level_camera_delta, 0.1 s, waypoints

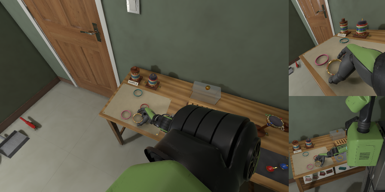R -35 720 361, -69 72 -2, -2 0 100, 51, tips 15 2 125, 15 92 125, 7 43 74, -10 40 65. Base. Head -46 54. Camera 735, 0 80 59, 100 0 0

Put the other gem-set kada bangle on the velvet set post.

R500500500500500500494t500507500i500492500m500500500r500500500 B500500500 E504501
